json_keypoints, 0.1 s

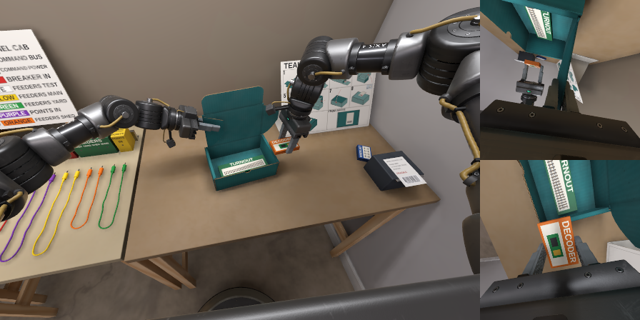R 583 -217 123, -3 11 -99, 99 17 -1, 54. L 648 17 166, 15 -90 -42, 99 17 0, 9. Base. Camera 126 -8 611, 63 -7 -77, -11 -99 0
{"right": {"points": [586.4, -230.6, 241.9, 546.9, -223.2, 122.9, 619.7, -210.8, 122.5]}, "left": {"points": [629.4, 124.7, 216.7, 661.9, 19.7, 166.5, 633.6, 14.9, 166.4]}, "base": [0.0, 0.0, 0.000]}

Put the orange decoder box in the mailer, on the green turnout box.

{"right": {"points": [592.4, -171.8, 238.5, 557.9, -163.6, 119.5, 620.5, -151.0, 119.3]}, "left": {"points": [630.1, 124.6, 216.1, 660.3, 19.5, 165.4, 636.5, 15.4, 165.3]}}
